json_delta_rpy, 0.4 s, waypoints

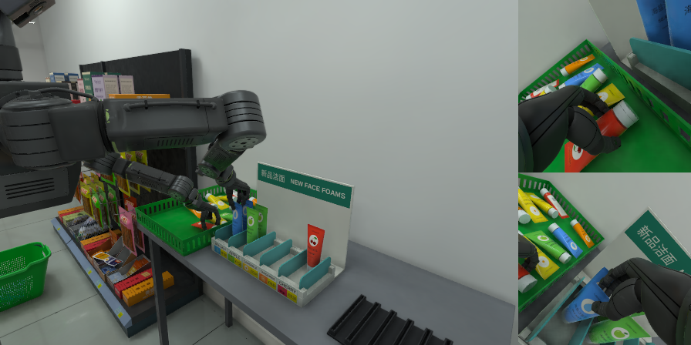R 571 -73 159, 5 1 -100, 99 9 5, 13, tips 13 26 105, 20 52 105, 4 51 105, -8 34 52, -18 33 48. L 567 71 25, 0 -13 -99, -100 0 0, 33, tips 13 -15 105, 20 -60 105, 5 -61 105, -8 -34 51, -17 -33 47. Base. Camera -7 -740 535, 69 67 -28, 70 -71 1

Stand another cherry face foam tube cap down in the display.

{"right": {"position": {"x": -5.3, "y": 2.7, "z": 35.0}, "rotation": {"roll": 0.1, "pitch": 0.5, "yaw": -0.5}, "grip": 0.39, "thumb": {"thumb_x": 0.0, "thumb_y": -9.0, "thumb_z": 0.0}, "index": {"index_x": 0.0, "index_y": 10.0, "index_z": 0.0}, "middle": {"middle_x": 1.0, "middle_y": 10.0, "middle_z": 0.0}, "ring": {"ring_x": 0.0, "ring_y": -0.3, "ring_z": 2.4}, "little": {"little_x": 1.0, "little_y": 0.0, "little_z": 2.2}}, "left": {"position": {"x": 0.3, "y": 0.1, "z": 45.0}, "grip": 0.23, "thumb": {"thumb_x": 2.1, "thumb_y": -22.4, "thumb_z": -5.8}, "index": {"index_x": -1.2, "index_y": 10.5, "index_z": -2.2}, "middle": {"middle_x": -0.4, "middle_y": 11.6, "middle_z": -3.2}, "ring": {"ring_x": 0.0, "ring_y": 0.1, "ring_z": -2.5}, "little": {"little_x": -0.1, "little_y": 0.0, "little_z": -2.5}}}
